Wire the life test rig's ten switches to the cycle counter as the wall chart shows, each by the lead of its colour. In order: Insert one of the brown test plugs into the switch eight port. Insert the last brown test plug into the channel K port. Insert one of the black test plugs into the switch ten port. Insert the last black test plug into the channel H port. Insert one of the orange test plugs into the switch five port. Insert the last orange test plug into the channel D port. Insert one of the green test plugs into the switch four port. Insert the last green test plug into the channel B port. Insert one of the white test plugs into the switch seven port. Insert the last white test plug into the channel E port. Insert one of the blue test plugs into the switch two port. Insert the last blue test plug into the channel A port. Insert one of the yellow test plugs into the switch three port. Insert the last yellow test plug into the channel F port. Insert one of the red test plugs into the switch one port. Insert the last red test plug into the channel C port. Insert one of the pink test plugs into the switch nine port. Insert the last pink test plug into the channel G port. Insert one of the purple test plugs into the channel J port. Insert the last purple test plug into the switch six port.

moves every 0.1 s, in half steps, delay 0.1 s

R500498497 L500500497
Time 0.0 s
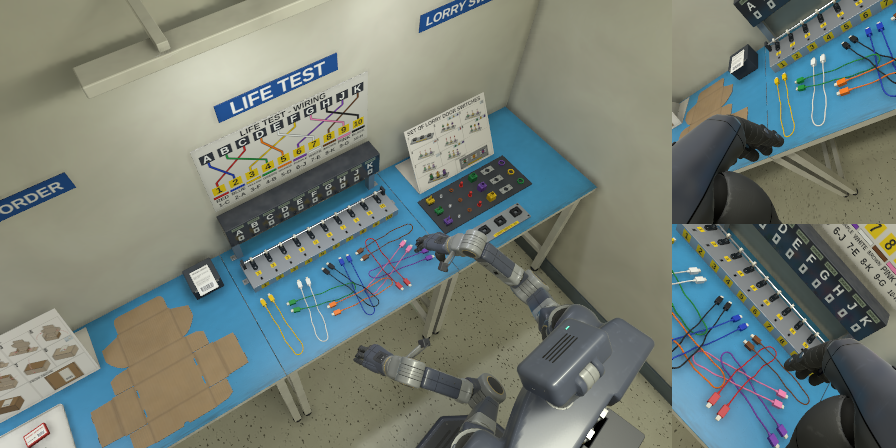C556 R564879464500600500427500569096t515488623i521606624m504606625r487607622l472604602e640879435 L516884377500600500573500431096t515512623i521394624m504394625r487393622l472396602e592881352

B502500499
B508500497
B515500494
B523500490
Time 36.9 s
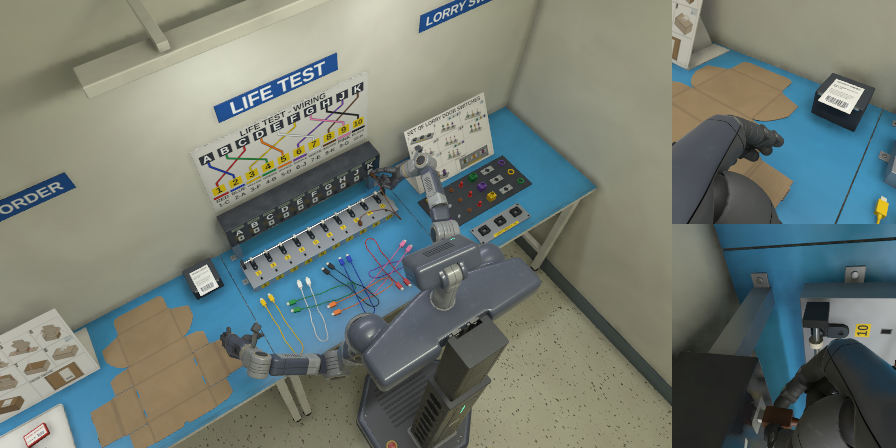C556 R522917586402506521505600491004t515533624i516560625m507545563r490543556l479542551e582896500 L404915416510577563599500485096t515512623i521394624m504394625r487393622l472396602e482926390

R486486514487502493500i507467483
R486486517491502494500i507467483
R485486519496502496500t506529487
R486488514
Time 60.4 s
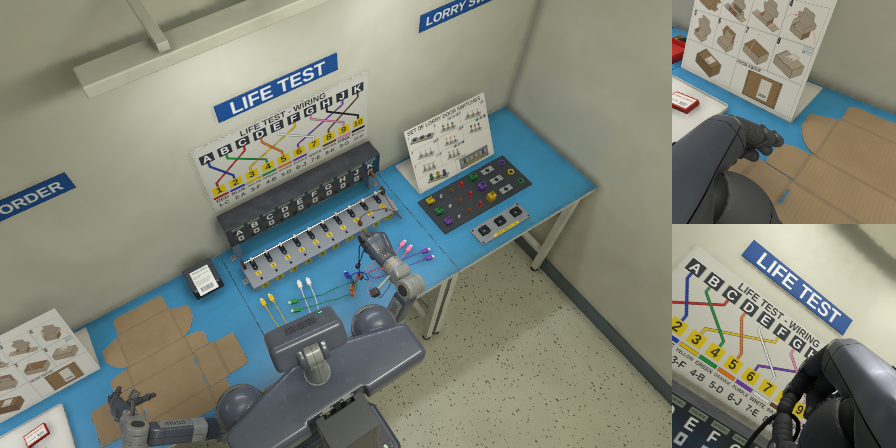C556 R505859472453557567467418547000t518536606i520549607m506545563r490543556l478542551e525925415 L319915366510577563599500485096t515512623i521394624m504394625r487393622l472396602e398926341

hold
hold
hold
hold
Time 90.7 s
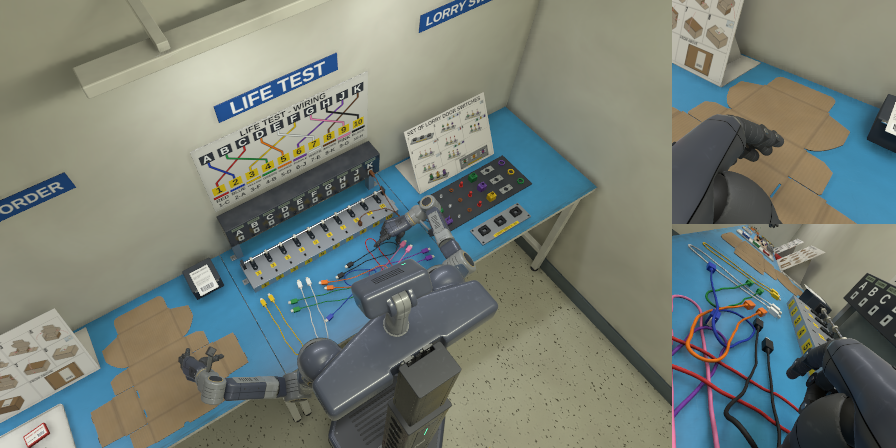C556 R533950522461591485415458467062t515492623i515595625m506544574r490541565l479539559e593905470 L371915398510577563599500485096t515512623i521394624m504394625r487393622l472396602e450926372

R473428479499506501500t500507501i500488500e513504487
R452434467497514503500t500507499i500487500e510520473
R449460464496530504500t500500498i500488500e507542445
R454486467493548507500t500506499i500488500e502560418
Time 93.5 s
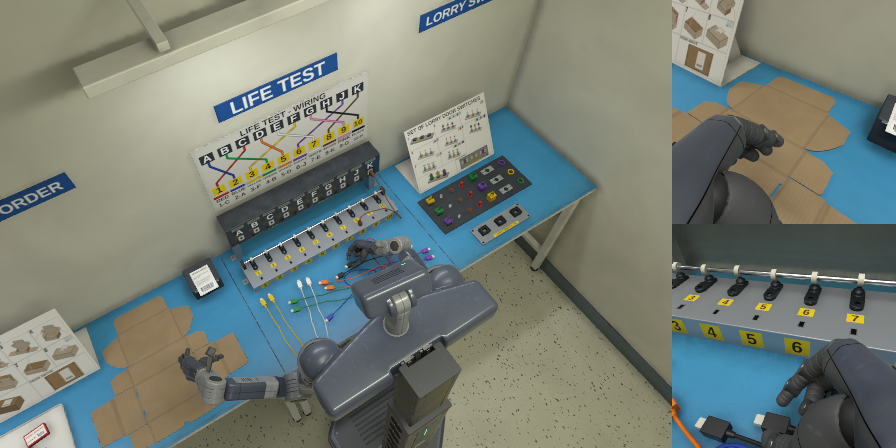C556 R496953504446577465446500584012t515527624i515566625m506544574r490540566l479539560e581927436 L371915398510577563599500485096t515512623i521394624m504394625r487393622l472396602e450926372

R501516499
R501510499
R501506499
hold
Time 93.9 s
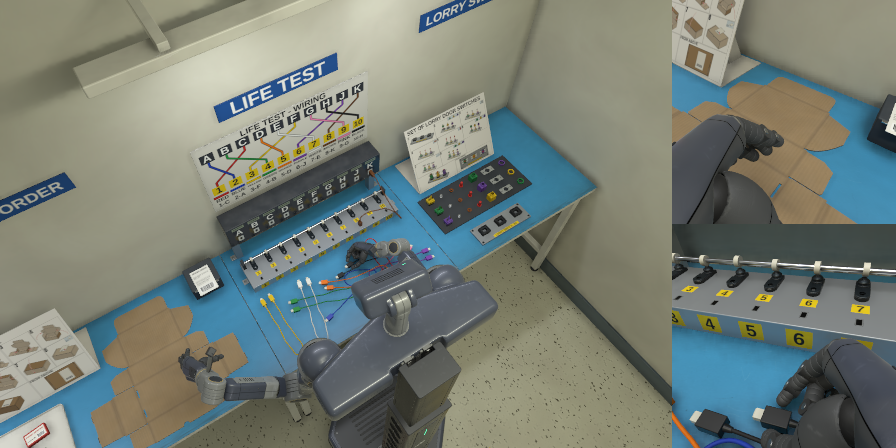C556 R496956504446576465446500584012t515527624i515566625m506544574r490540566l479539560e581927435 L371915397510577563599500485096t515512623i521394624m504394625r487393622l472396602e450926372

hold
R501492499
R501480499
R504466499
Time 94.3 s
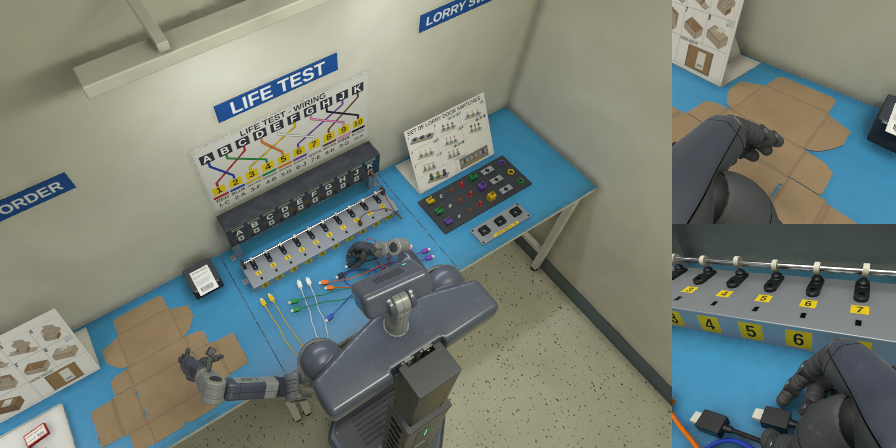C556 R496955504446577465446500584012t515528624i515566625m506544574r490540566l479539560e581927435 L371915398510577563599500485096t515512623i521394624m504394625r487393622l472396602e450926372

R510460498
R518472501
R525486503
R524494501
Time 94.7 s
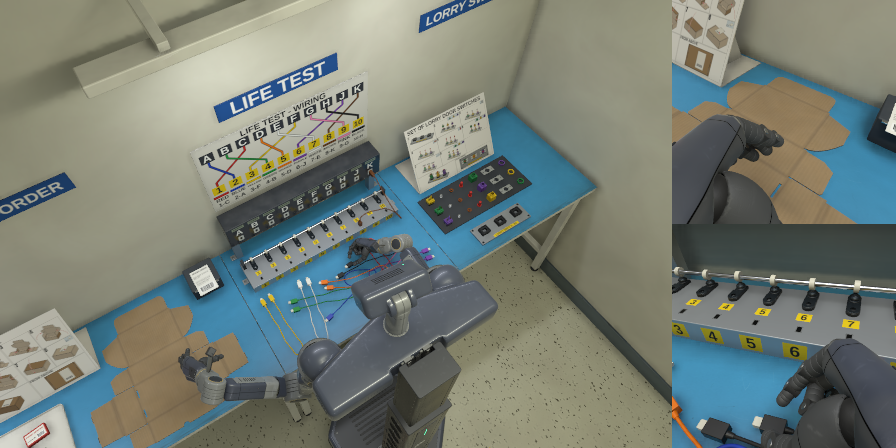C556 R499949504446577466446500584012t515528624i515566625m506544574r490540566l479539560e582927436 L371915397510577563599500485096t515512623i521394624m504394625r487393622l472396602e450926372

R518498501
R511500500
hold
hold
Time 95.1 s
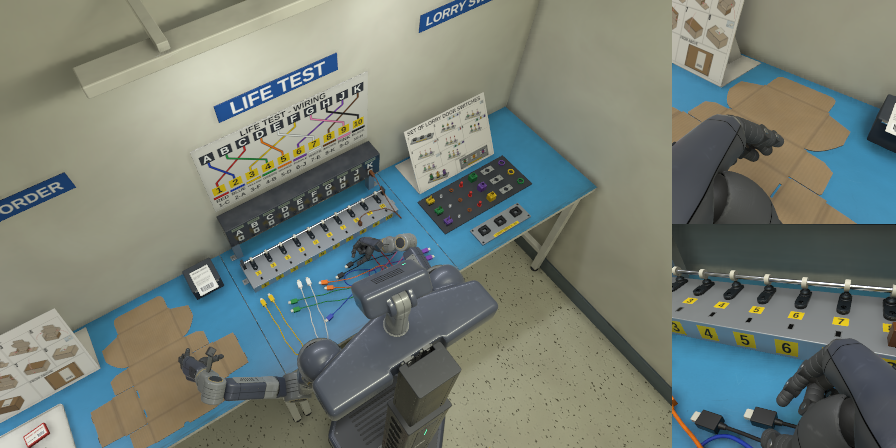C556 R502948505446577465446500584012t515528624i515566625m506544574r490540566l479539560e582927435 L371915397510577563599500485096t515512623i521394624m504394625r487393622l472396602e450926372

R486504497
R473512496500498500500
R473520496
R480524497
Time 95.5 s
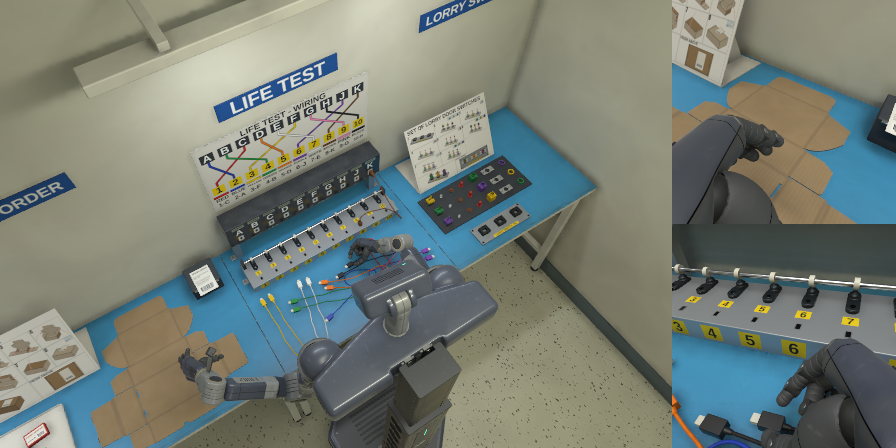C556 R498950504446577465445500584012t515528624i515566625m506544574r490540566l479539560e582927436 L371915397510577563599500485096t515512623i521394624m504394625r487393622l472396602e450926372

R491522497e501500501
R500520497
R503516500
R501510499
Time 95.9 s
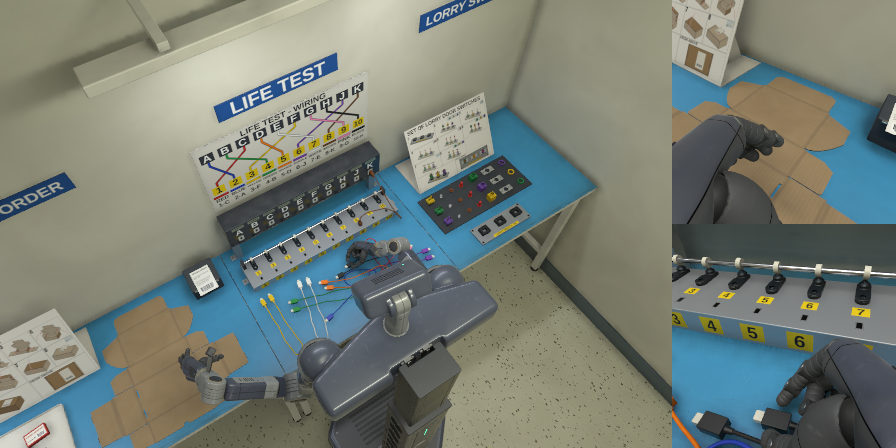C556 R496956504446577465446500584012t515528624i515566625m506544574r490540566l479539560e581927436 L371915397510577563599500485096t515512623i521394624m504394625r487393622l472396602e450926372

R501506499
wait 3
Rt498500500
hold
hold
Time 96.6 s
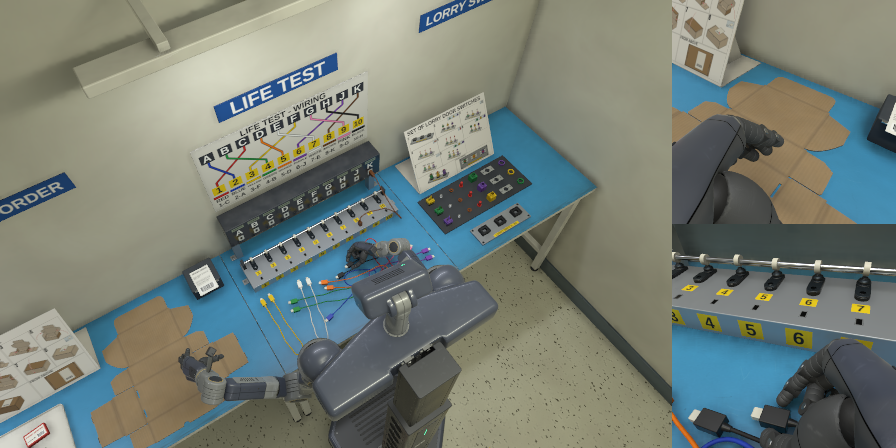C556 R496956504446576465446500584012t516528624i515566625m506544574r490540566l479539560e581927436 L371915397510577563599500485096t515512623i521394624m504394625r487393622l472396602e450926372

Rt499505500i500496500
hold
Rt499505500
Rt499507499i500496500
R499502499t499502499i501496500
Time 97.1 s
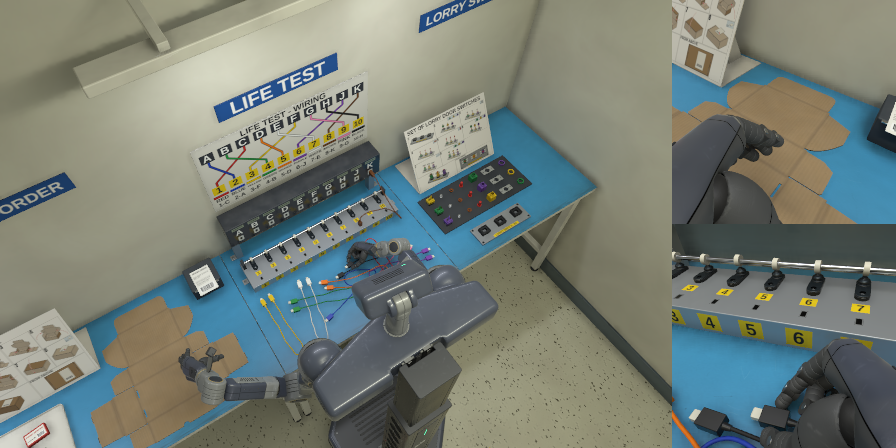C556 R496956504446577465446500584009t516529625i515562625m506544574r490540566l479539560e581927436 L371915397510577563599500485096t515512623i521394624m504394625r487393622l472396602e450926372

Ri501496500
Rt499503499i500499500
Rt500510498i501494498m500500499r500500499l500500499
Rt500517495i502488495m500500497r500500497l500500497
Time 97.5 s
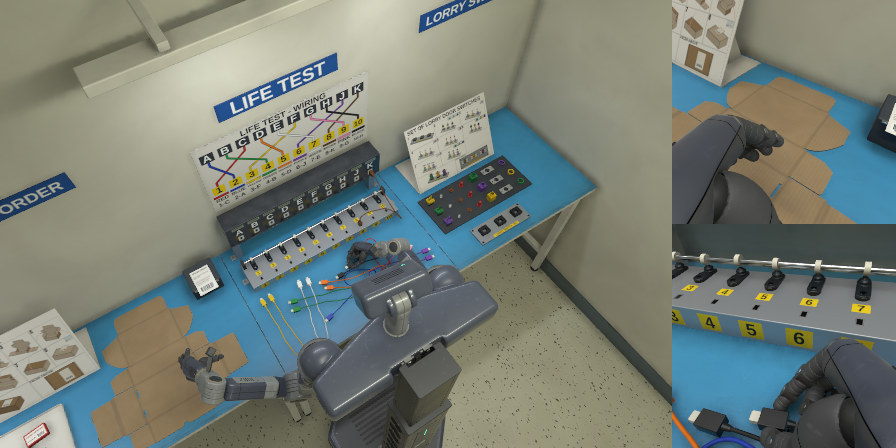C556 R496956504446577465446500584007t516530625i516559625m506544574r490540566l479539560e581927436 L371915397510577563599500485096t515512623i521394624m504394625r487393622l472396602e450926372

Rt500520494i502484494l501500497
Rm500500497r500500497
Rm500500497r500500497l501501498
Rm500500497l500500498
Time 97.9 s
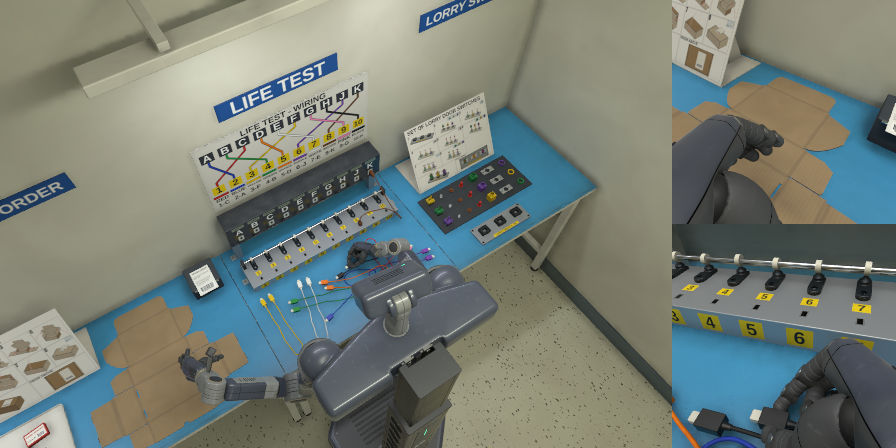C556 R496956504446577465446500584005t516531624i516558625m506544570r490540562l479539556e581927436 L371915397510577563599500485096t515512623i521394624m504394625r487393622l472396602e450926372

Rt500519494m500500497r500500497l500500498
Rm500500497r500500497l500500498
R501494499
R501482499i503485494m500500497r500501497l500501498
R501464499
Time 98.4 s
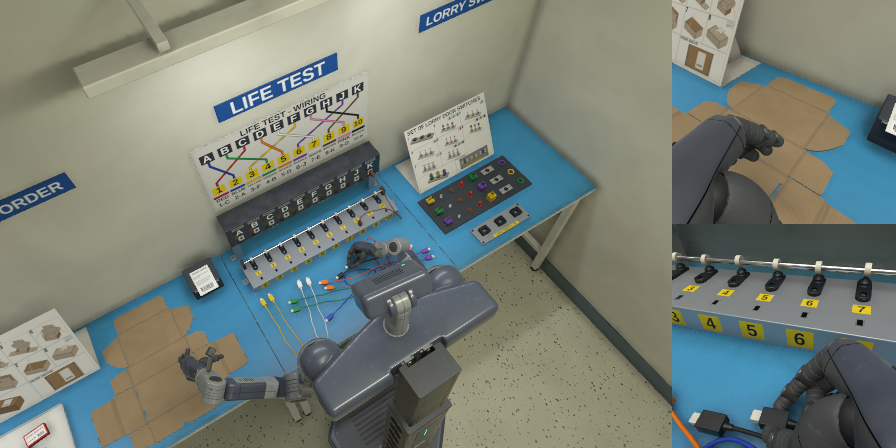C556 R496956504446577465446500584004t516532624i516558625m506544567r490540559l479540554e581927436 L371915398510577563599500485096t515512623i521394624m504394625r487393622l472396602e450926372

R503446500m500500497l500501498
R510428504508504494500
R518408507520512486500t502519494m500501498r499501499l500501499e514492517
R530406515529518478500e517490522
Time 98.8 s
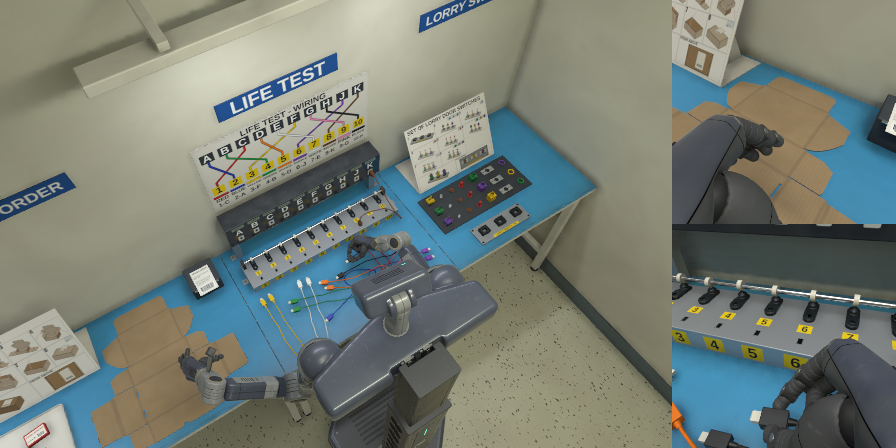C556 R497942505448580470448498585004t515532624i517558625m506544564r490541557l478541552e582927438 L371915398510577563599500485096t515512623i521394624m504394625r487393622l472396602e450926372

R538420529536520471500
R544440543541518470500r500502499
R546460553541516470500
R546478556539512466500
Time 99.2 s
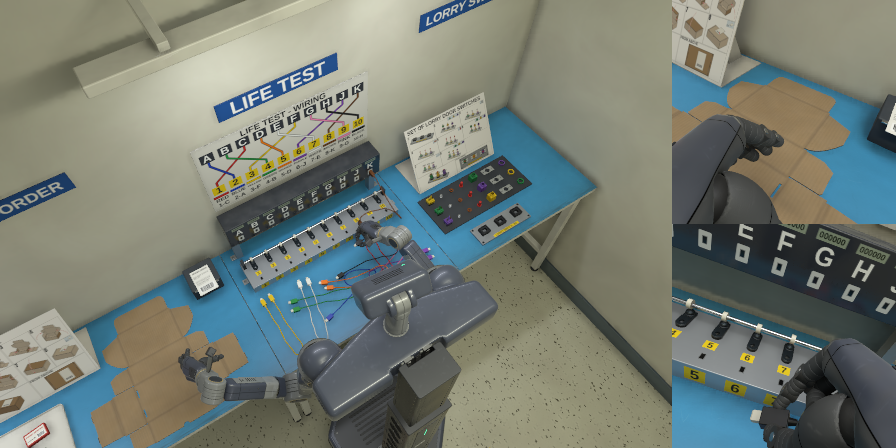C556 R507927514465594502459483589004t515533624i517559625m506545563r490543556l478542551e586924444 L371915397510577563599500485096t515512623i521394624m504394625r487393622l472396602e450926372

R544486558539508463500e516484527
R544492560536504460500
R544496563532502456500
R539498566525500452500
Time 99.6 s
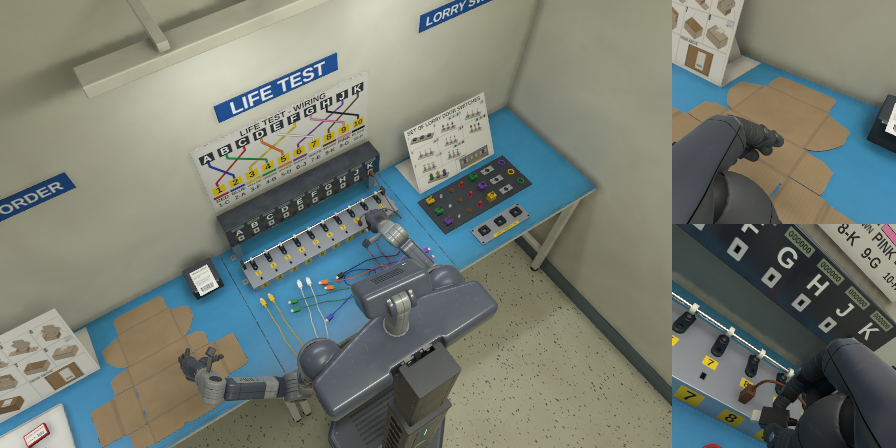C556 R518924529494595530456471585004t515533624i517559625m506545563r490543556l478542551e589920450 L371915397510577563599500485096t515512623i521394624m504394625r487393622l472396602e450926372

R533496569519500449500
R522496572515502448500
R505496578511502446500e474438589
R491512575508506446500e454438587
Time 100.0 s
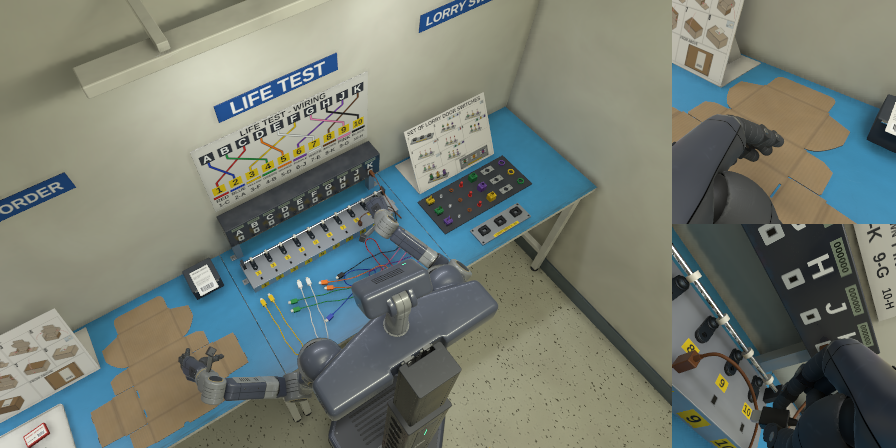C556 R525923545532585542446480582004t515533624i517559625m506545563r490543556l478542551e589912464 L371915398510577563599500485096t515512623i521394624m504394625r487393622l472396602e450926372

R479542564507508448500
R485566544504508456500
R504574524502508466500
R524562512503506480500
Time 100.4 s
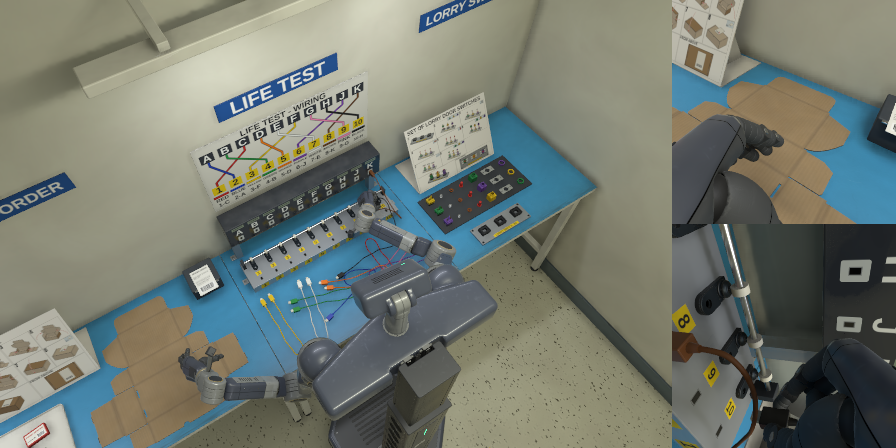C556 R524933559563566541447497585004t515533624i517559625m506545563r490543556l478542551e577902479 L371915398510577563599500485096t515512623i521394624m504394625r487393622l472396602e450926372

R535536510501502493500
R535516507
R528506503
R518500501
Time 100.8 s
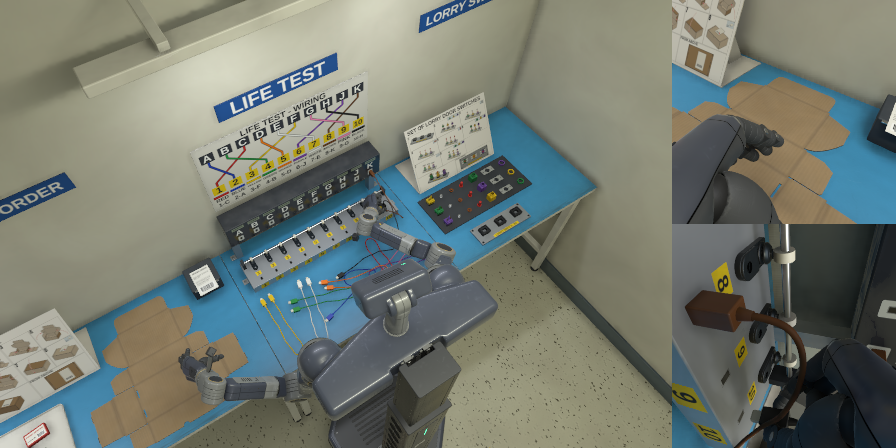C556 R531940561567562541448500586004t515533624i517559625m506545563r490543556l478542551e576903478 L371915397510577563599500485096t515512623i521394624m504394625r487393622l472396602e450926372

hold
hold
hold
hold
R503502500504504510500e503500500
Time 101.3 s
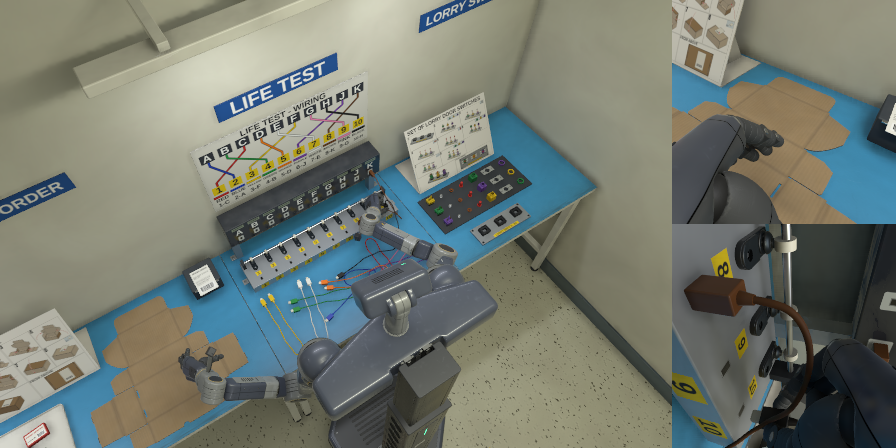C556 R532940561567562541448500586004t515533624i517559625m506545563r490543556l478542551e578904477 L371915398510577563599500485096t515512623i521394624m504394625r487393622l472396602e450926372

R506506500509508517500
R506506500507506513500
R501506499504502507500
R501504499
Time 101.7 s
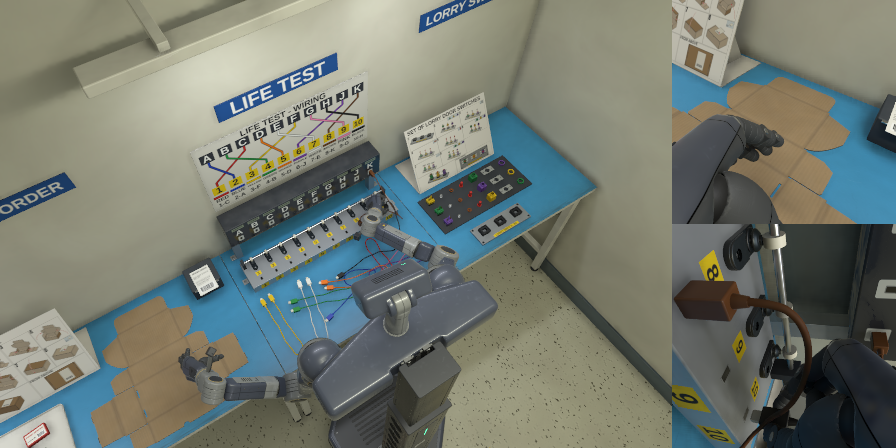C556 R532941561563566541452491587004t515533624i517559625m506545563r490543556l478542551e579905476 L371915398510577563599500485096t515512623i521394624m504394625r487393622l472396602e450926372

R501502499501500501500
hold
hold
R503500497499500501500
R503502497500500503500
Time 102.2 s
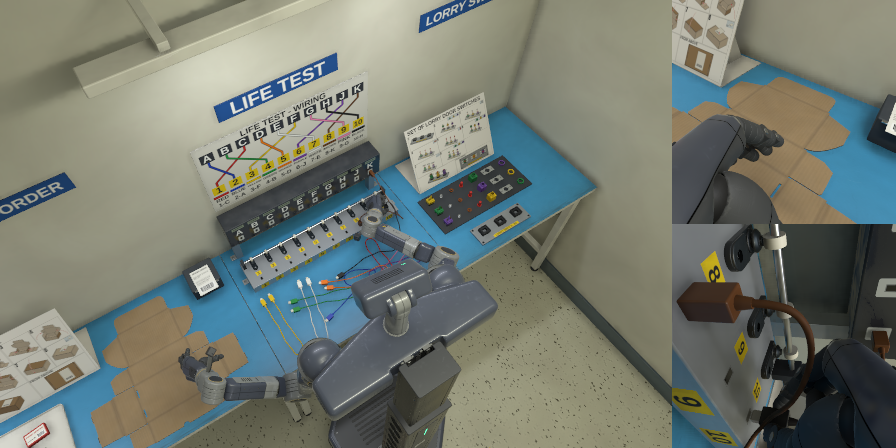C556 R532942561563566542452490587004t515533624i517559625m506545563r490543556l478542551e580906475 L371915398510577563599500485096t515512623i521394624m504394625r487393622l472396602e450926372

R503508497
R503512497501500501500
hold
hold
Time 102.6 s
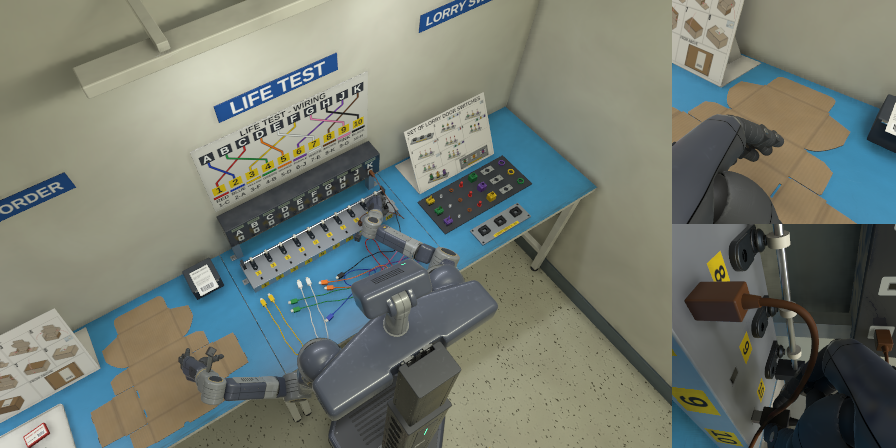C556 R532943561562566542452489587004t514533624i517559625m506545563r490543556l478542551e580906474 L371915397510577563599500485096t515512623i521394624m504394625r487393622l472396602e450926372

hold
R503498500
R503492500499502499500
R503490503
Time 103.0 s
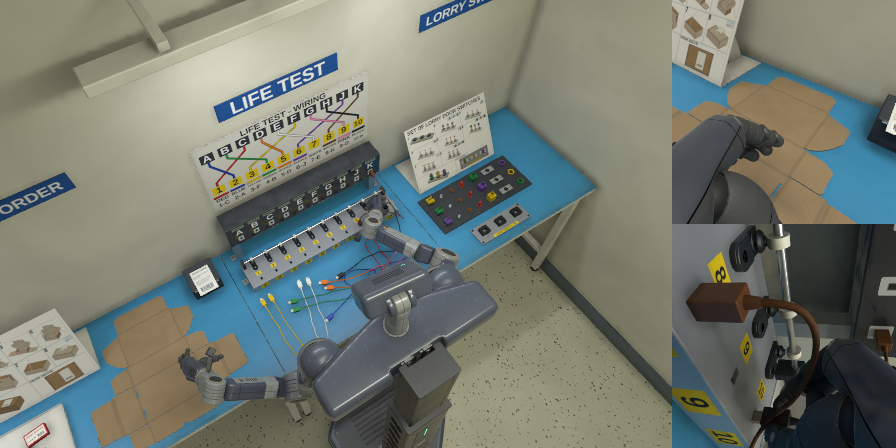C556 R532943561562567542452489587004t515533624i517559625m506545563r490543556l478542551e580906474 L371915397510577563599500485096t515512623i521394624m504394625r487393622l472396602e450926372

R503492503
R503494500
R501496499
hold
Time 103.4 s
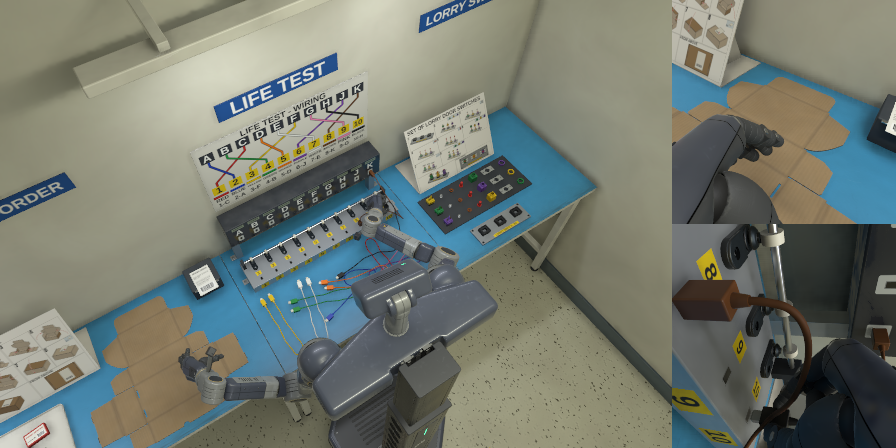C556 R533942562562566541453490588004t515533624i517559625m506545563r490543556l478542551e580906475 L371915398510577563599500485096t515512623i521394624m504394625r487393622l472396602e450926372

hold
R500502497500498500500
R500508497501498499500
R501512496503498500500
R503512497504498501500
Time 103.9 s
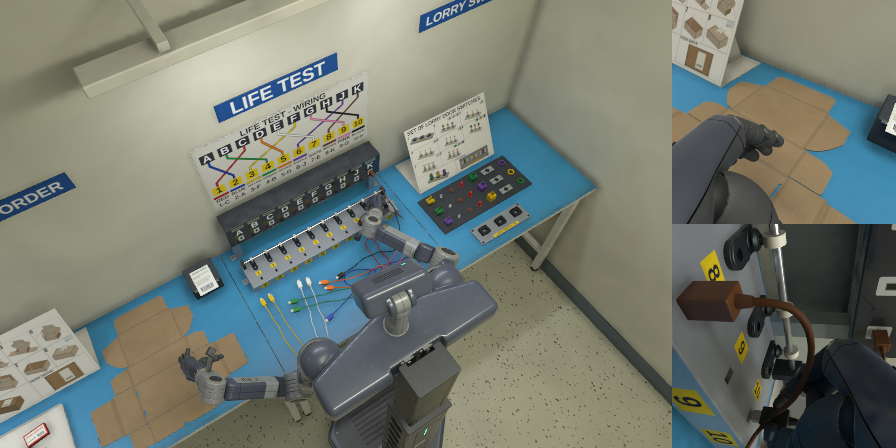C556 R533942562562566542452489587004t515533624i517559625m506545563r490543556l478542551e580906475 L371915398510577563599500485096t515512623i521394624m504394625r487393622l472396602e450926372

hold
hold
hold
R504510499501502501500
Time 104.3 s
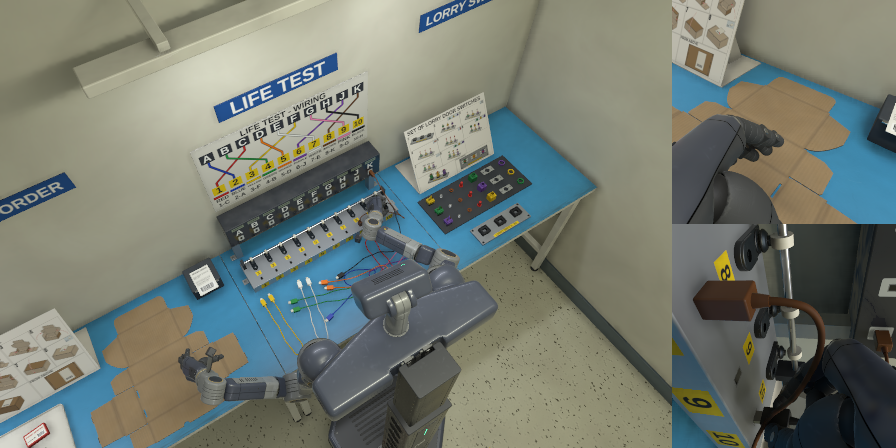C556 R532944561562565544451487586004t514533624i517559625m506545563r490543556l478542551e580907474 L371915397510577563599500485096t515512623i521394624m504394625r487393622l472396602e450926372

R506514497504502504500
R506514497503500503500
hold
hold
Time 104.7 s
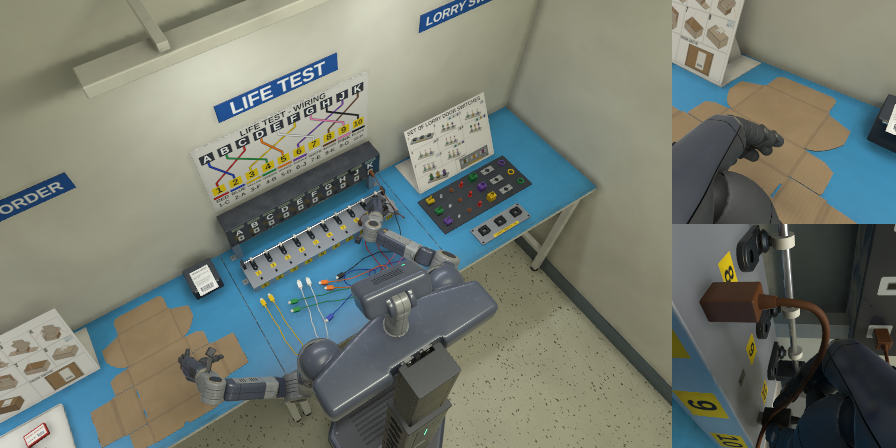C556 R532944561561565546452484586004t513534624i516560625m506545563r490543556l478542551e580908473 L371915397510577563599500485096t515512623i521394624m504394625r487393622l472396602e450926372

R508514497504502504500t504521493i503479492
R513518496510502507500t505531486i505470485r500500501
R514524494510500507500t506532485i505468484
R514530494509500508500i506467483
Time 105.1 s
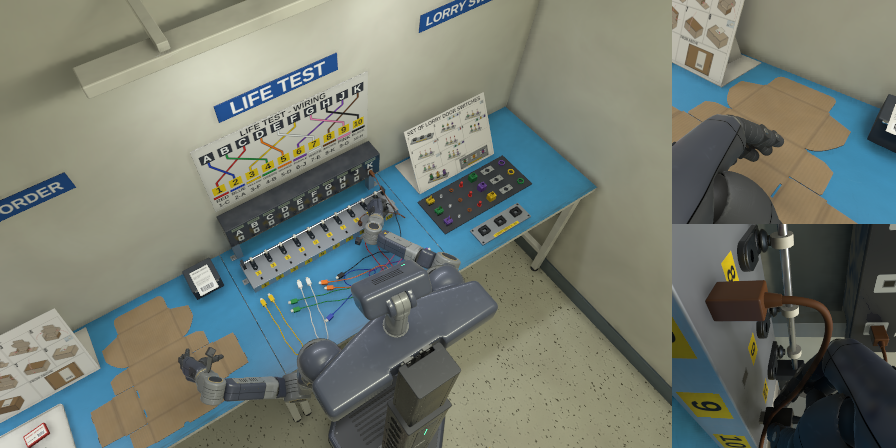C556 R533945561559564549452479585003t512535624i516560626m506545563r490543556l478542551e581909471 L371915397510577563599500485096t515512623i521394624m504394625r487393622l472396602e450926372

R514532494509502508500r500500499
R514534494506502506500
R514532497
R514528500494502500500
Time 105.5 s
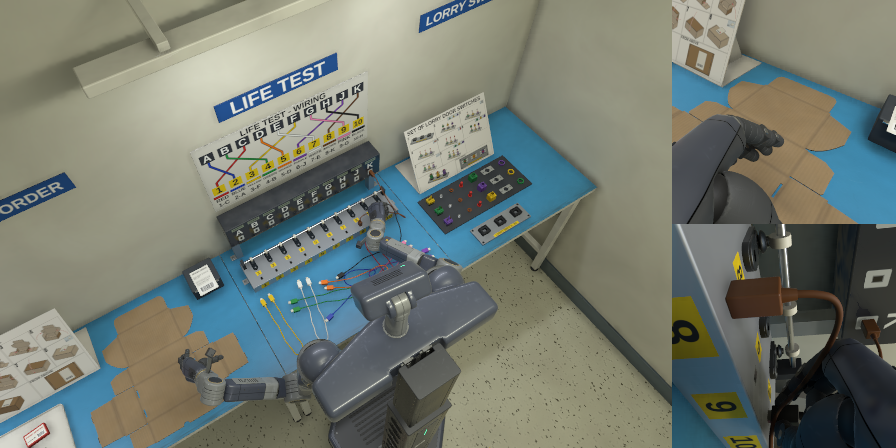C556 R533947560556562555453469583000t507540621i515563626m506545563r490543556l478542551e582912467 L370915397510577563599500485096t515512623i521394624m504394625r487393622l472396602e450926372

hold
hold
R504506504484502493500t511523490i506465484e495484520
R497490506477502489500t511519493i505469487
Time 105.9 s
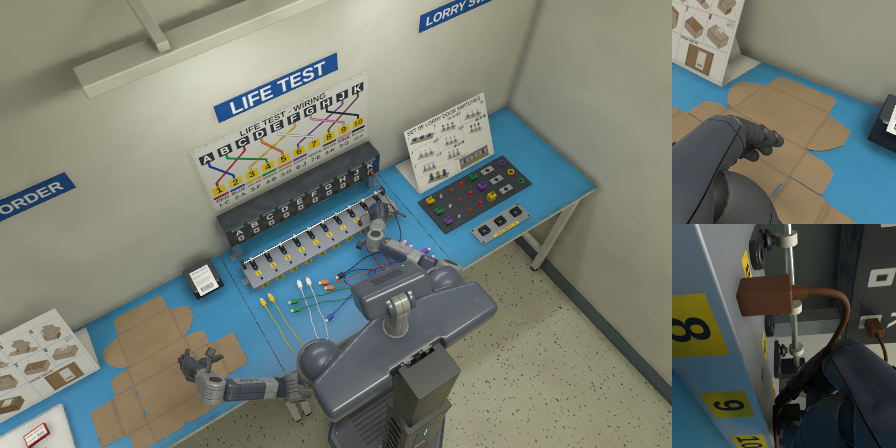C556 R533948560556563555453469583000t506541621i515564626m506545563r490543556l478542551e582912467 L371915397510577563599500485096t515512623i521394624m504394625r487393622l472396602e450926372

R496490504483500492500t510518494i504472489
Rt508519494i503474490
Rt507519494i502476491
Rt507519494i501477491
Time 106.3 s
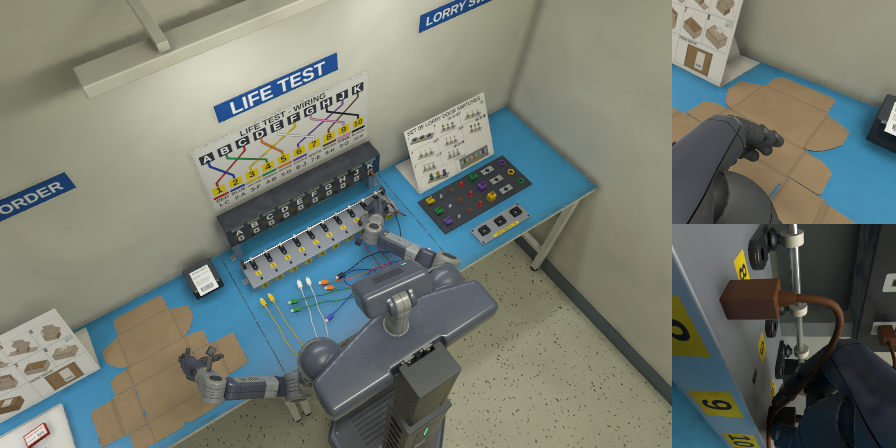C556 R533947561560565547452482586001t510536623i519561626m506545563r490543556l478542551e581909471 L371915398510577563599500485096t515512623i521394624m504394625r487393622l472396602e450926372

Rt506518494i500477491
R499494501493500496500t506512496i500484494m500499502r500499502l500499501
R497496503487500493500t504501499i494496497m500500506r500499504l500499503
R500492503491500494500t505493500i499504499m500499510r500496507l501497506
